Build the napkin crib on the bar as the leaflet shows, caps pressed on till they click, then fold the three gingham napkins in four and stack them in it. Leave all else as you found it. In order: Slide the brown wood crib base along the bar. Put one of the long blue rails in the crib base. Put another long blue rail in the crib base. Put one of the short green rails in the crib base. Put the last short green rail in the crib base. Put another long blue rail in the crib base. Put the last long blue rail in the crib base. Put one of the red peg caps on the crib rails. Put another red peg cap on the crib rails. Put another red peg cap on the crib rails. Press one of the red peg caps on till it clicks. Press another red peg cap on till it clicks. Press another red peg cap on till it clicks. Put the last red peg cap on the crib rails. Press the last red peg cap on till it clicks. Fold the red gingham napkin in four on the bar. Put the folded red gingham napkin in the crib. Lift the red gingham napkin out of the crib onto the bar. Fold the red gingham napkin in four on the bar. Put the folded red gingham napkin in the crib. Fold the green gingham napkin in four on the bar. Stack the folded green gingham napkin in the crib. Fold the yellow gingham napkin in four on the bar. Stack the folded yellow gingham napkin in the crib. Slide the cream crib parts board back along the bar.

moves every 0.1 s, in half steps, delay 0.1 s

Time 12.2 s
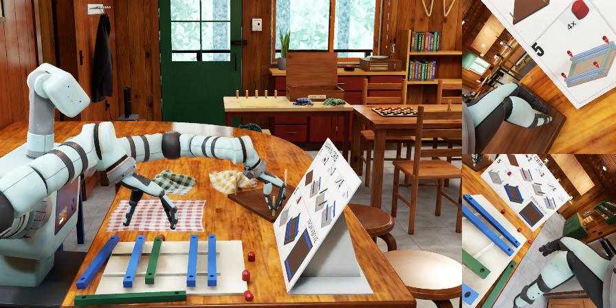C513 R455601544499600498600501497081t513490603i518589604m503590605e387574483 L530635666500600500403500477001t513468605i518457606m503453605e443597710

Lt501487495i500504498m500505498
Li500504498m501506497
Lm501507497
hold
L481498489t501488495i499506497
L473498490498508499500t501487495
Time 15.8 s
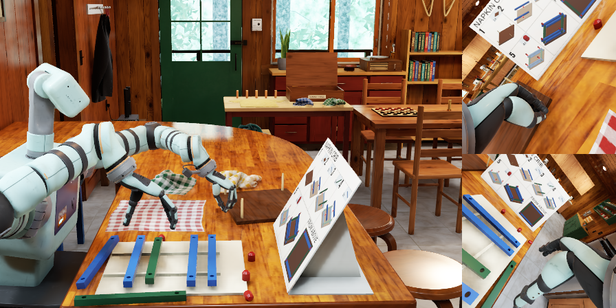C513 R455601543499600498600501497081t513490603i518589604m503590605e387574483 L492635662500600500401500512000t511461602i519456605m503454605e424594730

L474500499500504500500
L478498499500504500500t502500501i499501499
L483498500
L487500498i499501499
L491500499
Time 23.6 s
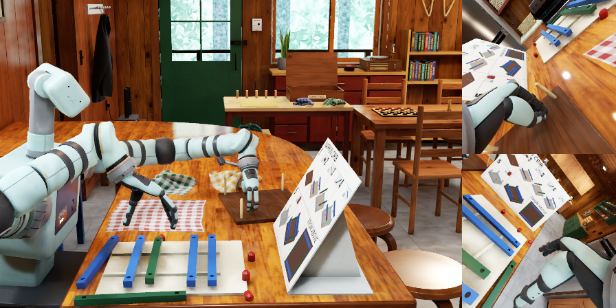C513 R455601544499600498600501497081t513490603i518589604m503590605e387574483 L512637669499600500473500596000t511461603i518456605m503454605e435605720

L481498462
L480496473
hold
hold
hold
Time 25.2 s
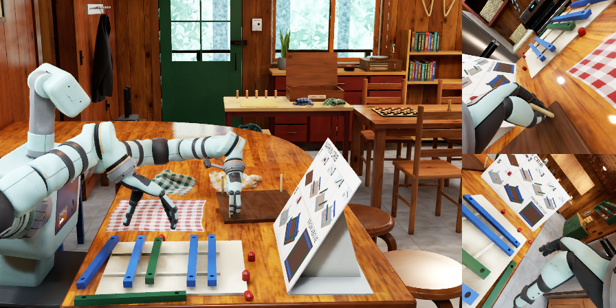C513 R455601544498600498600501497081t513490603i518589604m503590605e387574483 L498637663500600500482500598000t511461603i518456605m503454605e430606725

L471498499500504500500t503496499
L478500499t503495498
L486500500
Lt503494498i499505498
Lt503493497i499506497m501503499
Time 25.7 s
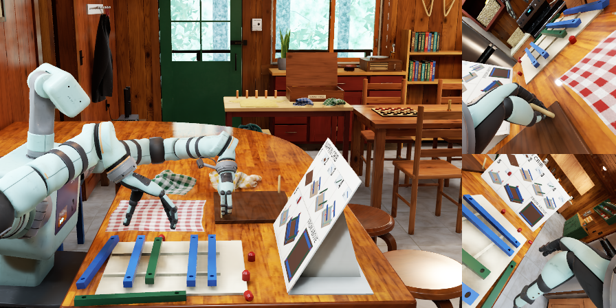C513 R455601544498600498600501497081t513490603i518589604m503590605e387574483 L493637662500600500485500599000t510460603i518456605m503454605e427606728

Lt503496498i499505498m501502499
hold
Lt503496499
hold
L496500502t503493498i500506498m500503499
L498500503t503491497i500507498
Lt504490496i499508497m500504498
L496500502t503496499i499504498m500502499
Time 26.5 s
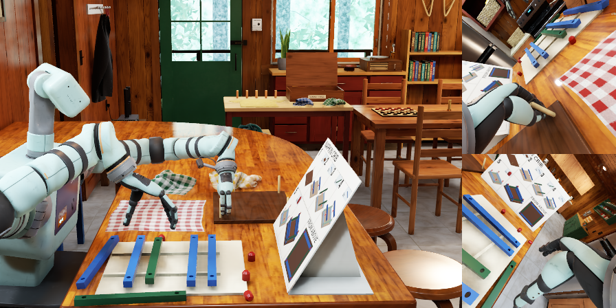C513 R455601544499600498600501497081t513490603i518589604m503590605e387574483 L493637663500600500485500599000t511459603i518457605m504454605e427606728

Lt503494498i499506498m500503499
Lt503492497i500507497m500504498
L503492500t503495498i500505498m500502499
L516478494498496499500t503507501i500493500m500494500
L520458490498490499500t503517502i501485501m500485500
L510436483500484500500t502521502i500479501
L501424474500478500500t500520501i500485500m500488500
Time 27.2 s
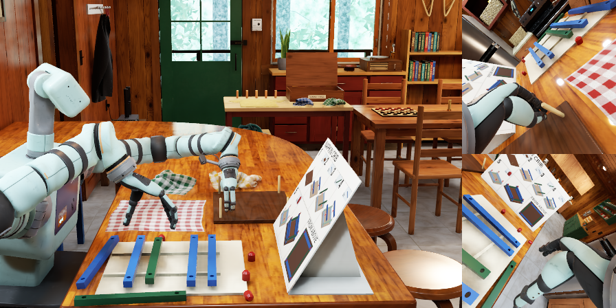C513 R455601544499600498600501497081t513490603i518589604m503590605e387574483 L496632661500600499482501598003t512465604i518451605m503449605e429603726

L497426470500474497500
L494444464500472497500
L491472457498472499500
L491492451498472499500
L489498450498470499500
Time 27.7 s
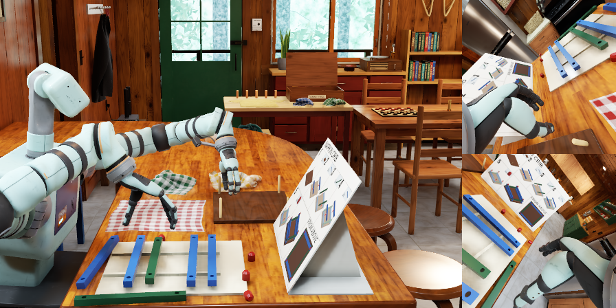C513 R455601544499600498600501497081t513490603i518589604m503590605e387574483 L496617652500600500459500591035t512484605i518436605m503437605e432593723

L489498450498470499500
L487496449498470499500
L487496449498470499500
L487498449500470500500
L487498449500470500500
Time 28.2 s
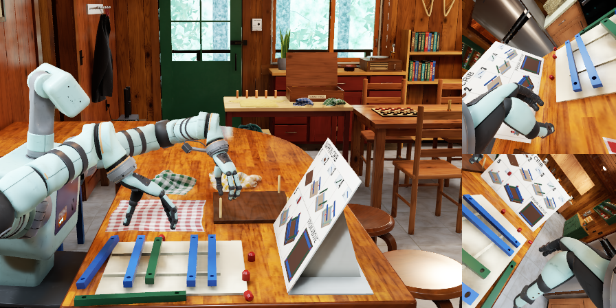C513 R455601544499600498600501497081t513490603i518589604m503590605e387574483 L494616638501600500435500576036t512485605i518436605m503437605e436589718

L488498447498470499500
L488498447498470499500
L487496449498470499500
L486496451498470499500
L486498451499470502500
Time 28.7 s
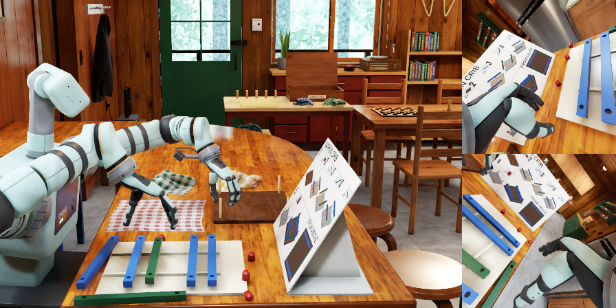C513 R455601543498600498600501497081t513490603i518589604m503590605e387574483 L492616624501600500416500555036t512485605i518436605m503437605e443583707

L486498448499470502500
L486498448498470499500
L486498448498470499500
L486498448500470500500
L486498451500470500500
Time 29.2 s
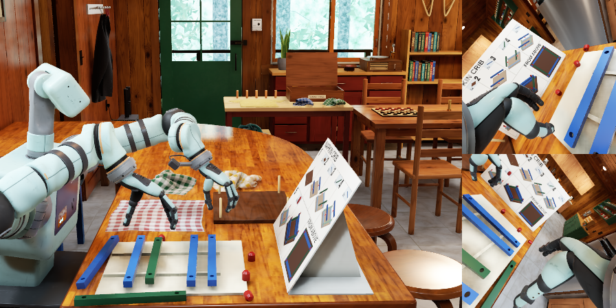C513 R455601543498600498600501497081t513490603i518589604m503590605e387574483 L490616610500600500404500528036t512485605i518436605m503437605e447575691

L486496451498470499500
L485506445498474499500
L484526440498478499500
L483538441497484500500
L484540450497490500500
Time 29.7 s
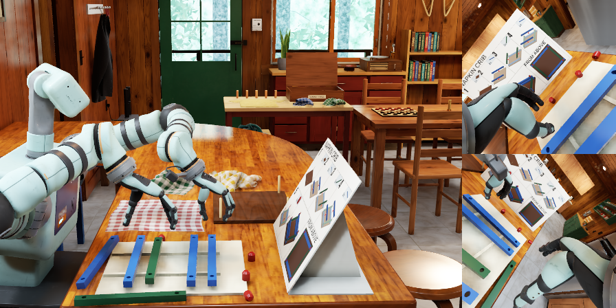C513 R455601543499600498600501497081t513490603i518589604m503590605e387574483 L488618595500600501400500502036t512485605i518436605m503437605e448569670

L488534462500494500500
L489526475
L488514486498498499500
L491506496
hold
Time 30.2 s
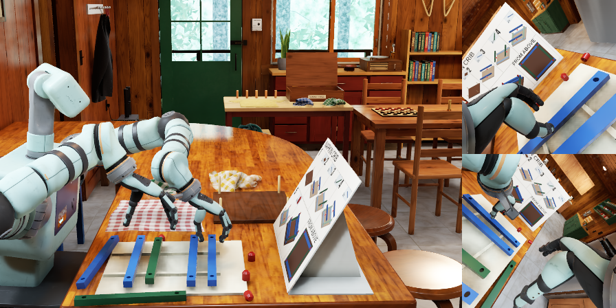C513 R455601543498600498600501497081t513490603i518589604m503590605e387574483 L486627585500600501400500496036t512485605i518436605m503437605e449572659

hold
hold
L494522501t501497500i500501500
L496546502499500502500t501491499i499505500m500502500
L495556504t500498500i500502500
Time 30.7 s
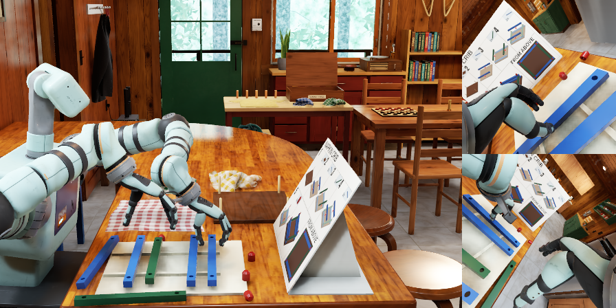C513 R455601543499600498600501497081t513490603i518589604m503590605e387574483 L486630585500600501400500496034t513483605i518437605m503437605e449573658

L495552504t500494499i500503500
L493532503t500502500i500501500m500501500
Lt500502500i500501500
L493500500i500499500
Li500499500
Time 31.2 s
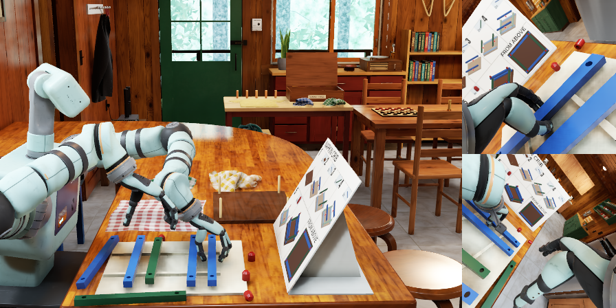C513 R455601543499600498600501497081t513490603i518589604m503590605e387574483 L486639585500600500400500496029t513481604i518440605m503439605e451579658

Lt500498500i500503500m500502500
Lt500496500i500505500m500505500
Li500505500
Lt500496500i500505500m500505500
Lt500497500i500505500m500505500
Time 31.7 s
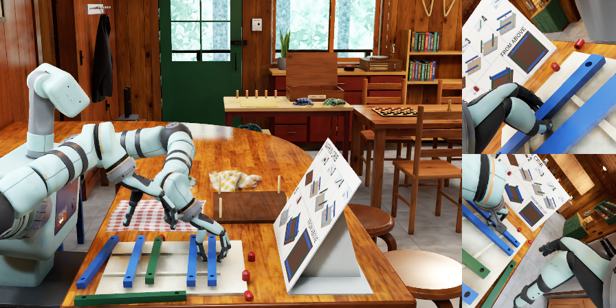C513 R455601543498600498600501497081t513490603i518589604m503590605e387574483 L486639585500600500400500496022t513478604i518444605m503443605e451579658

Lt500497500i500505500m500505500
Lt500501500i500501500m500505500
Lt500496499i500504499m500501500
Lt501484495i499510496m500503498
Lt503474491i499516494m500506497
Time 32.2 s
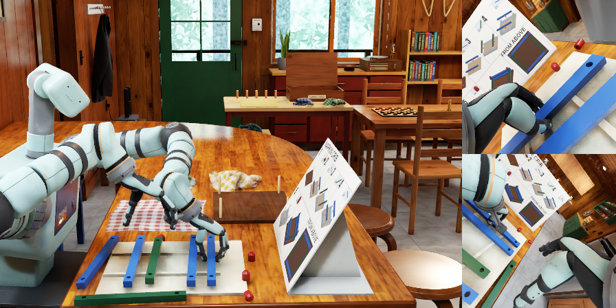C513 R455601543499600498600501497081t513490603i518589604m503590605e387574483 L486639585500600500400500496017t513477604i518448605m503448606e451579658

Lt503472489i499517493m501508496
Li499518493m501509496
hold
hold
hold
hold
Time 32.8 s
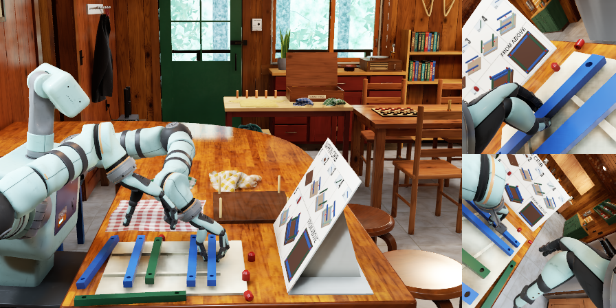C513 R455601543499600498600501497081t513490603i518589604m503590605e387574483 L486639585500600500400500496014t513475604i517448605m504448605e451579658

L493498503
hold
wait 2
L493478503
L492456504
L496440517
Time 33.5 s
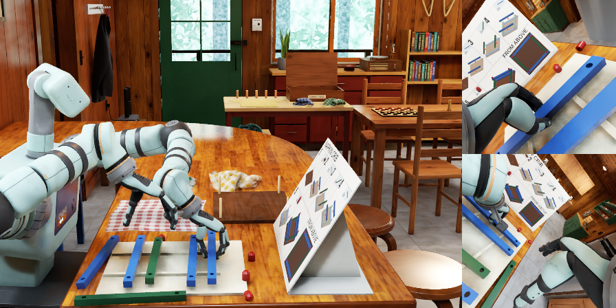C513 R455601543498600498600501497081t513490603i518589604m503590605e387574483 L486636585500600500400500496014t513475604i517448605m504448605e450578658

L498432533
L501444557
L504460574
L505470582
L505472585
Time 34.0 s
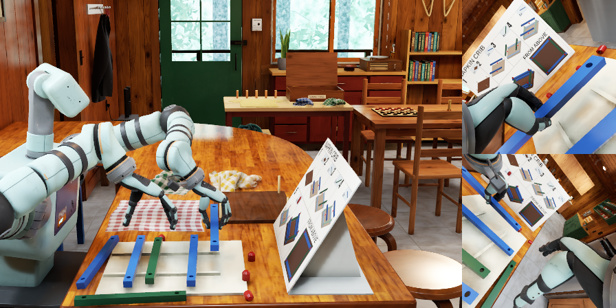C513 R455601543499600498600501497081t513490603i518589604m503590605e387574483 L488622599500600500400500496014t513475604i517448605m504448605e449569671

L507472583
L507472583500500500500
L507476583
L508482585
L513490585
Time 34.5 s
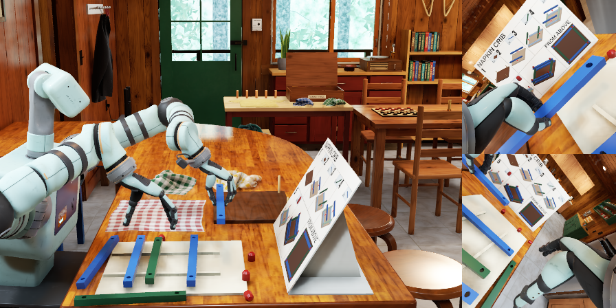C513 R455601543499600498600501497081t513490603i518589604m503590605e387574483 L491615622500600499400500496014t513475604i517448605m504448605e444567693

L515496585
L517500586
L515500585
L515500585
L514500587
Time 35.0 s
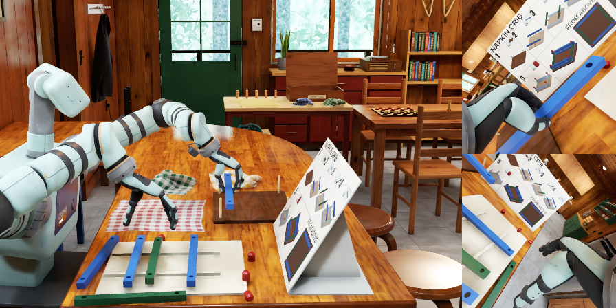C513 R455601544498600498600501497081t513490603i518589604m503590605e387574483 L497614646500600499400500497014t513475604i517448605m504448605e435571713

L515498585
L515498585
L515500585
L517500586
L517500586
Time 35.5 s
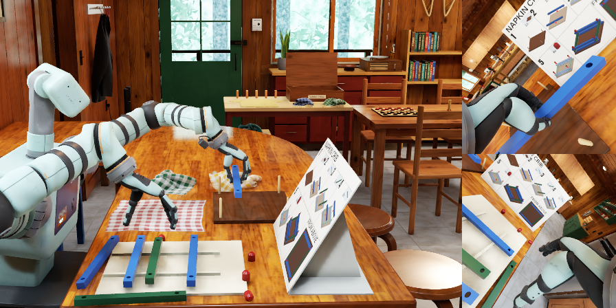C513 R455601544499600498600501497081t513490603i518589604m503590605e387574483 L502614670500600499400500496014t513475604i517448605m504448605e425576726

L517500583
L525500579
L536504570
L555510547
L573514522
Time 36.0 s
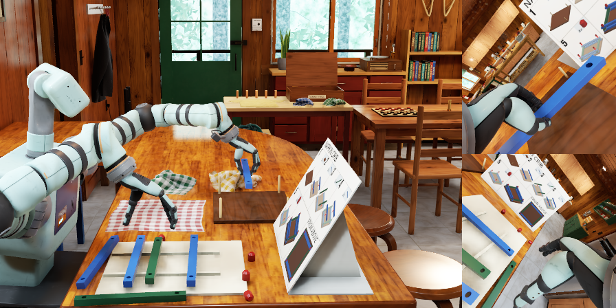C513 R455601544499600498600501497081t513490603i518589604m503590605e387574483 L511615691500600499400500496014t513475604i517448605m504448605e418579732

L576518503501502498500
L573520488501504498500
L562516483501506498500
L550512482501506498500
L530508475501508498500
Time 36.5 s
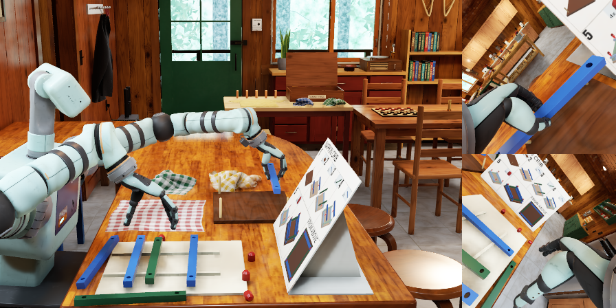C513 R455601544498600498600501497081t513490603i518589604m503590605e387574483 L532620693499600499400499498014t513475604i517448605m504448605e432584722

L513506468
L498502464502510497500
L486500461
hold
hold
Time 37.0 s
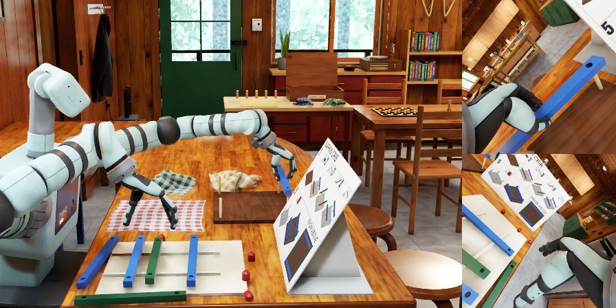C513 R455601544499600498600501497081t513490603i518589604m503590605e387574483 L538621695499600499400499496014t513475604i517448605m504448605e438586716

L481500457
hold
L483506456500514500500
L482510453
L482512453498514499500
L482512453
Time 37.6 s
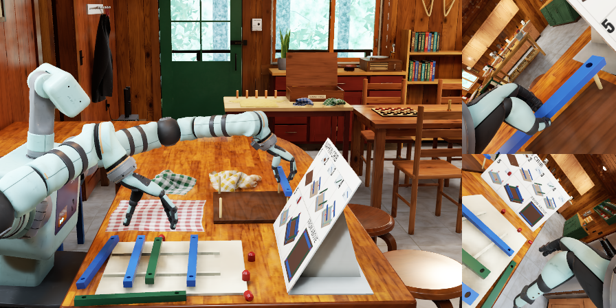C513 R455601544498600498600501497081t513490603i518589604m503590605e387574483 L539622694499600498400499496014t513475604i517448605m504448605e438587715

L482508453
hold
hold
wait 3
L479498450
hold
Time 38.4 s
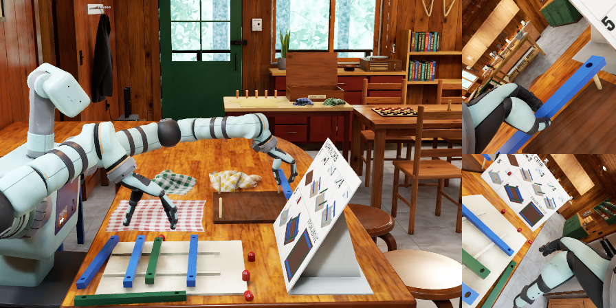C513 R455601544499600498600501497081t513490603i518589604m503590605e387574483 L539624694499600498400499496014t513475604i517448605m504448605e438588715

hold
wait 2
L479500458
L477502459
L479504458
L480506456
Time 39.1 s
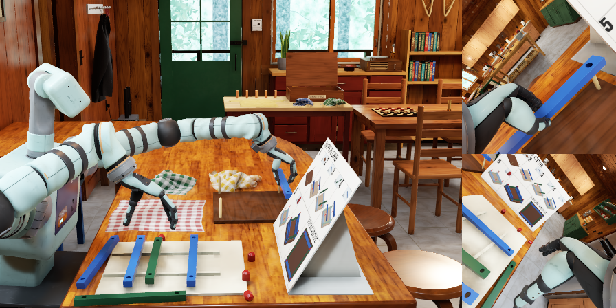C513 R455601544498600498600501497081t513490603i518589604m503590605e387574483 L539624694499600498400499496014t513475604i517448605m504448605e438588716

L480508456
L480508456
L480506456
L481508457
L480510459
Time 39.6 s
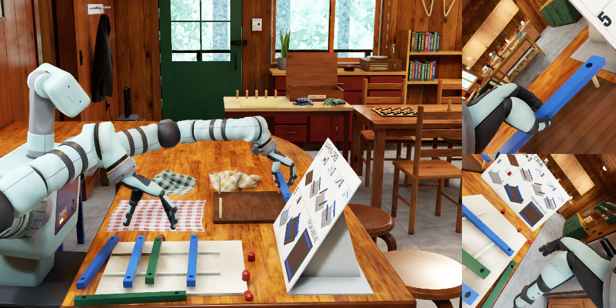C513 R455601544498600498600501497081t513490603i518589604m503590605e387574483 L539626694499600498400499496014t513475604i517448605m504447605e438589716

L479510458
L480510456
L481510457
L480510459
L479510458
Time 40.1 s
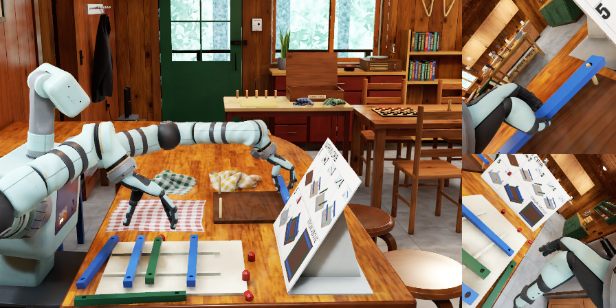C513 R455601544499600498600501497081t513490603i518589604m503590605e387574483 L539629694499600498400499496014t513475604i517448605m504447605e438590716

L481510457
L480510459500512500500
L480510459
L480510459
L480510459
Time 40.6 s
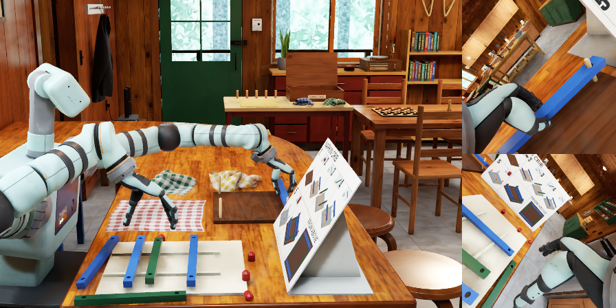C513 R455601544499600498600501497081t513490603i518589604m503590605e387574483 L539632694499600498400499496014t513475604i517448605m504447605e438592716

L481510457
L480508456
L479508458
L480510459
L480510459
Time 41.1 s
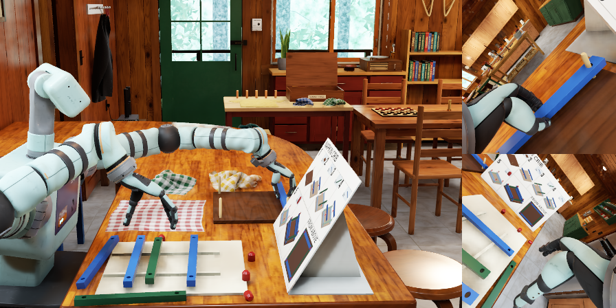C513 R455601544498600498600501497081t513490603i518589604m503590605e387574483 L539635694499600498400499496014t513475604i517448606m504447605e438593717

L480510459
L480510459498512499500
L480510459e538518446
L480508459
L480504459
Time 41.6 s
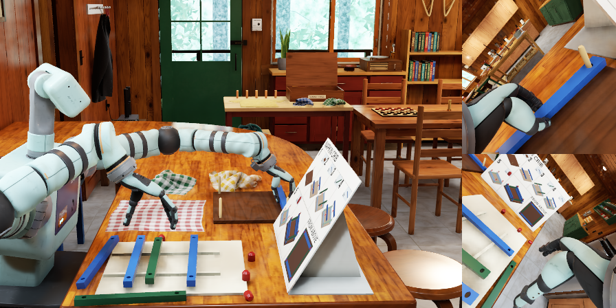C513 R455601544498600498600501497081t513490603i518589604m503590605e387574483 L539639694499600497400499496014t513475604i517448605m504447605e438594717

hold
hold
L480504459
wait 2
L482500460
L482500460500512500500
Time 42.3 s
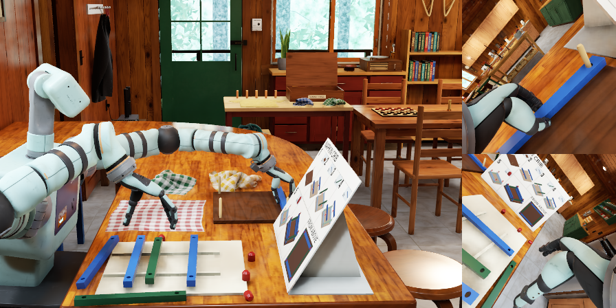C513 R455601544499600498600501497081t513490603i518589604m503590605e387574483 L539639694500600497400500496014t513475604i517448605m504448605e438594717

L480500459
hold
Lt502483494i500513495m500506498
Lt500496499i500503499m500501499
Lt500501500i500499500m500499500
Lt500501500i500498500m500498500
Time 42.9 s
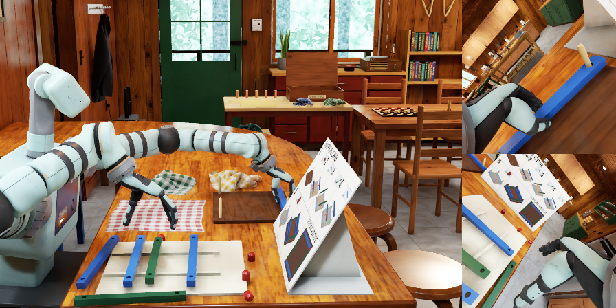C513 R455601544499600498600501497081t513490603i518589604m503590605e387574483 L539639694500600497400499496016t512476604i517448606m504447605e438594717

Lt500501500i500498500m500498500
Lt500502500i500497500m500498500
Lt500506500i500492500m500494500
Lt500506500i500490500m500494500
Li500491499m500495500
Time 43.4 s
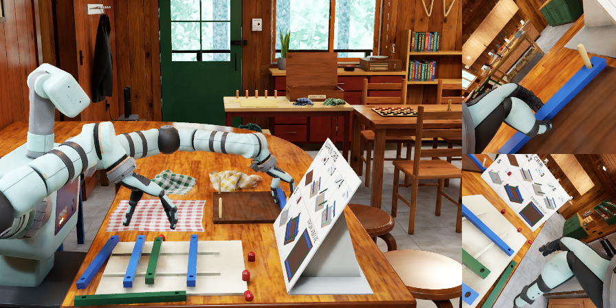C513 R455601544499600498600501497081t513490603i518589604m503590605e387574483 L539639694500600497400499496026t512480604i517442605m504442605e438594717

Li501494499
Lt501500500i501499500m500498500
Li500502500
Li500503501
hold
